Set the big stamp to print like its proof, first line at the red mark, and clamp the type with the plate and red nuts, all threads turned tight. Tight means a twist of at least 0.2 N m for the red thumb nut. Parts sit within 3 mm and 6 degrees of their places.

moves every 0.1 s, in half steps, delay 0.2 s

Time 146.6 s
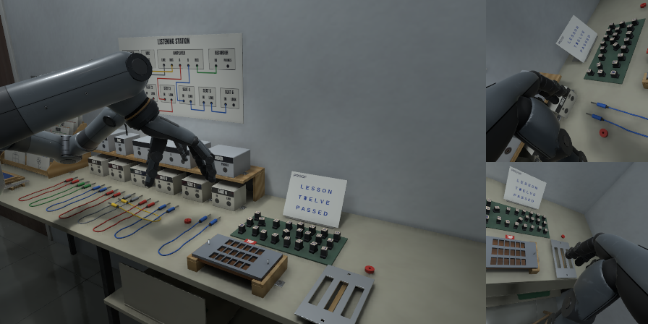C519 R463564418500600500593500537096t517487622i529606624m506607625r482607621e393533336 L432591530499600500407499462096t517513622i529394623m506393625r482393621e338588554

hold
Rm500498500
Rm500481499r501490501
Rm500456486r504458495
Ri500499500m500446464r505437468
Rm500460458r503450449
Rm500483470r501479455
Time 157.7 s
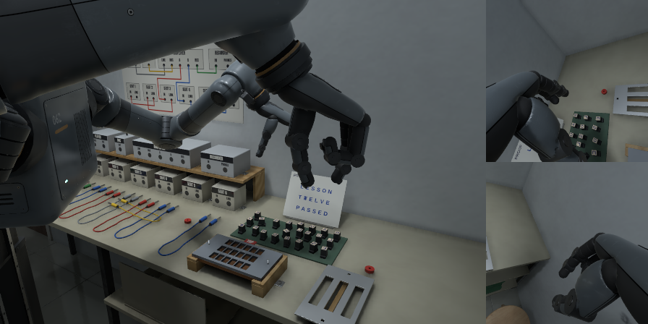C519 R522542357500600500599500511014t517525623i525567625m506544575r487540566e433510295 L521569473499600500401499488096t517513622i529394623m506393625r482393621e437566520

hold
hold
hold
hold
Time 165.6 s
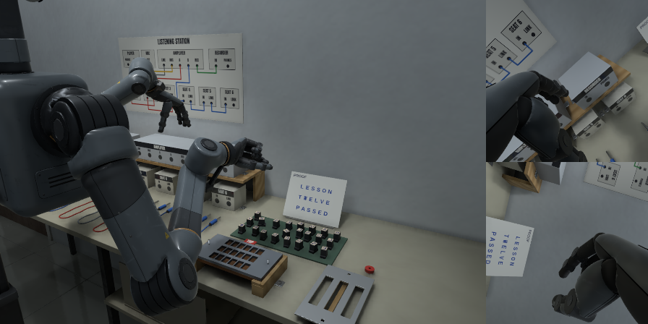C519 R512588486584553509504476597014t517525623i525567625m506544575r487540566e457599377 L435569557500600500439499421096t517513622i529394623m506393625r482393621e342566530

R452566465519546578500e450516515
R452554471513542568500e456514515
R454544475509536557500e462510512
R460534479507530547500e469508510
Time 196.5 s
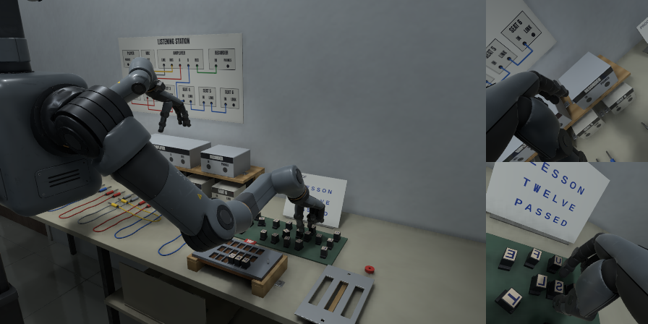C519 R548640500500600500582500557014t516525624i525568625m506544575r487540567e478588411 L435569557500600500439499421096t517513622i529394623m506393625r482393621e341566530

R504520500
R502516499t501504500i500495500
Rt500507500i499493500
Rt500506500i499493500
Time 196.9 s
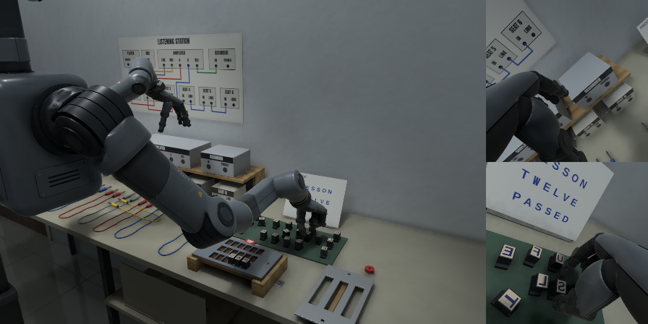C519 R549645501500600500582500557014t516525624i525568625m506544575r487540567e478588413 L435569557500600500439499421096t517513622i529394623m506393625r482393621e341566530

Rt500506500i499493500
Rt501503499i500495498
Rt501506498i499493497m500500497r500500497
R500498500
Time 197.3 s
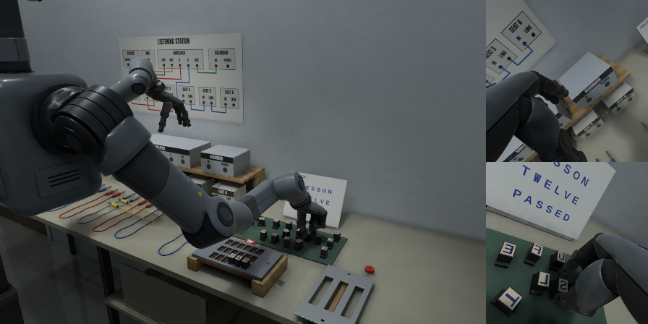C519 R549645501500600500582500557007t516530624i525562626m506544575r487540567e478588413 L435569557500600500439499421096t517513622i529394623m506393625r482393621e341566530

R500484500m500500497r500500497
R499466498m500500497r500500497
R494450496500498500500
R483442489499496498500m500500497r500501498
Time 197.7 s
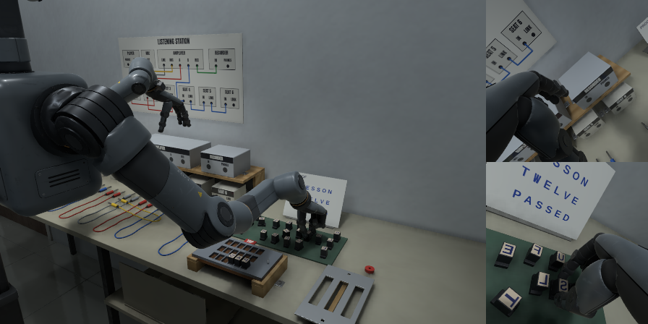C519 R549643501500600500582500557006t516530624i525561625m506544571r487540563e478588412 L435569557500600500439499421096t517513622i529394623m506393625r482393621e341566530

R463452476500492496500
R442470460502490495500
R420478447502486493500
R408478439502482493500e464524400
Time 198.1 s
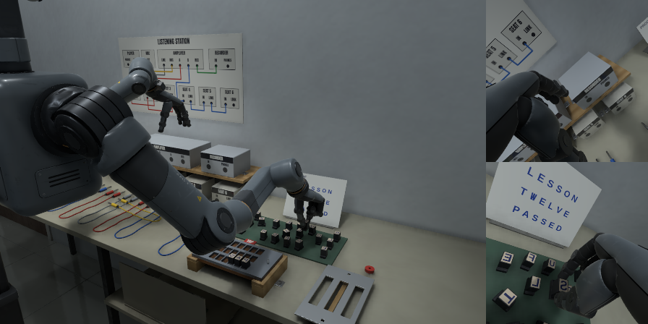C519 R543633497502600500580498560006t516530624i525561625m506544568r487541561e476591402 L435569557499600500439499421096t517513622i529394623m506393625r482393621e341566530

R402478435501484491500e462516401
R398484436497488493500
R397490439490496495500
R398496441487502499500
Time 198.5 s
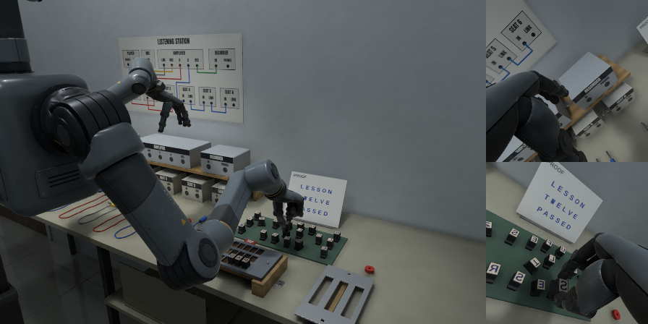C519 R524628484509600502572492569006t516530624i525561625m506544568r487541561e467595382 L435569556500600500439499421096t517513622i529394623m506393625r482393621e342566530

R399502442482506498500
R399504442478508500500
R403504443478510500500
R412506448481510501500e467502476
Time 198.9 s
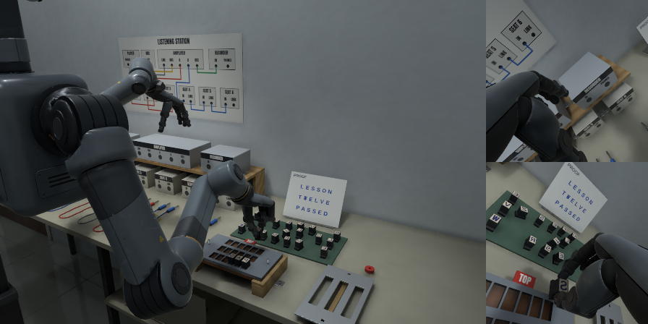C519 R502627471512599491573497568006t516530624i525561625m506544568r487541561e456597372 L435569557500600500439499421096t517513622i529394623m506393625r482393621e342566530

R434506461485506501500
R457504476489504500500
R479502489
hold
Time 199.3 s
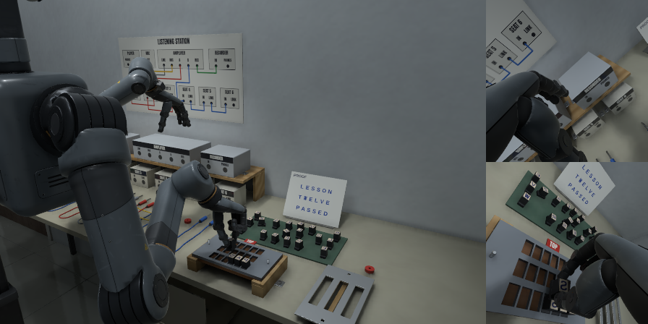C519 R485628461511597479577505564006t516530624i525561625m506544568r487541561e451597368 L435568556500600500439499421096t517513622i529394623m506393625r482393621e342566530

hold
hold
R499516503498504501500
R499530503496506500500
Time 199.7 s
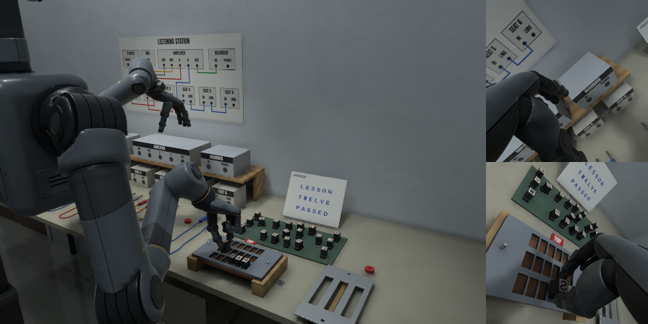C519 R484628460511597478577506563006t516530624i525561625m506544568r487541561e450597368 L435569557500600500439499421096t517513622i529394623m506393625r482393621e342566530

R501530502
R501520502498502501500
R500514500t502506498m500500499r500500499
R500508500
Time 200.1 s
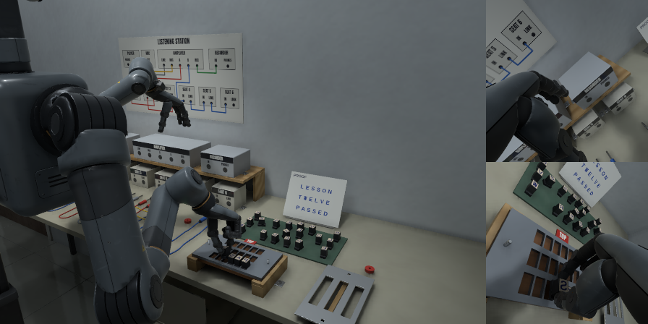C519 R484633461510596475579507560006t516530624i525561625m506544568r487541561e449598369 L435569557500600500439499421096t517513622i529394623m506393625r482393621e342566530

R497504503
R498502505504500500500
R502504499517500504500
R505508490528500511500
